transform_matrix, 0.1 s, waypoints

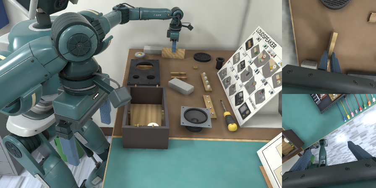R 382 -313 309, 0 0 -100, 0 -100 0, 110. L 285 700 54, 0 1 -100, 22 -98 -1, 9. Base. Camera 606 -600 656, -31 76 -57, 93 38 0
right matrix: 1.000 0.000 -0.002 0.382 0.000 -1.000 0.004 -0.313 -0.002 -0.004 -1.000 0.309; gripper: 0.110
left matrix: 0.976 0.216 -0.003 0.285 0.217 -0.976 0.008 0.700 -0.001 -0.008 -1.000 0.054; gripper: 0.009
base: 0.000 0.000 0.000

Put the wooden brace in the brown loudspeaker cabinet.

right matrix: 1.000 0.000 0.000 0.382 0.000 -1.000 0.000 -0.312 0.000 0.000 -1.000 0.309
left matrix: 0.976 0.216 -0.002 0.286 0.216 -0.976 0.008 0.681 0.000 -0.008 -1.000 0.101; gripper: 0.000
